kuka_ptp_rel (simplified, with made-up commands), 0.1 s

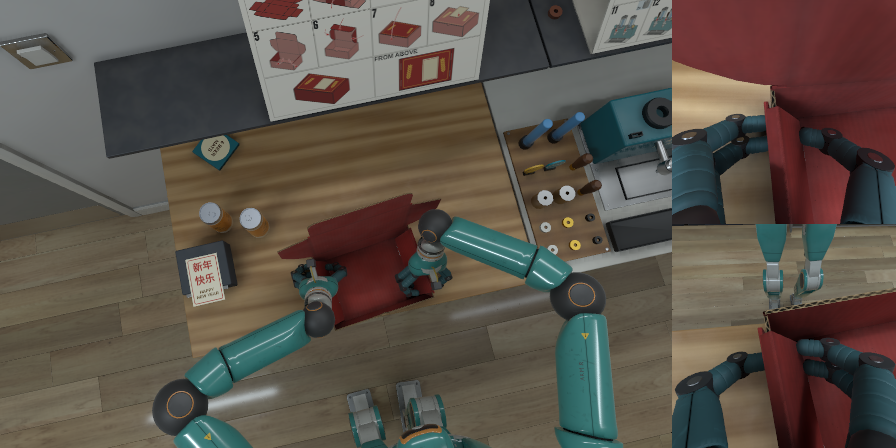R joints 101 43 -89 74 121 -89 -41, 453 -98 22, -53 9 -84, 4 100 8, 27, tips 0 -21 128, 12 20 130, -12 26 130. L joints 99 62 -92 114 -132 59 0, 559 143 22, 53 -9 -84, -4 -100 8, 26, tips 0 23 129, 12 -21 131, -12 -19 130. Torso joints 425. Base. Camera 449 119 1193, 18 -3 -98, -20 -98 0

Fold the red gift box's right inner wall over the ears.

R: PTP_REL {A1 -0.37, A2 -1.13, A3 0.13, A4 -2.54, A5 0.90, A6 -1.72, A7 -1.24}
R: GRIP(12.3)
R: SET_thumb({thumb_x 0.0, thumb_y -6.0, thumb_z 3.1})
R: SET_index({index_x 0.0, index_y 8.0, index_z 4.0})
R: SET_middle({middle_x 0.0, middle_y 8.0, middle_z 4.0})
L: PTP_REL {A1 -0.63, A2 -0.12, A3 -0.06, A4 0.67, A5 -3.01, A6 0.59, A7 1.38}
L: GRIP(11.1)
L: SET_thumb({thumb_x 0.0, thumb_y 11.0, thumb_z 6.0})
L: SET_index({index_x 0.0, index_y -7.0, index_z 3.0})
L: SET_middle({middle_x 0.0, middle_y -6.0, middle_z 2.0})
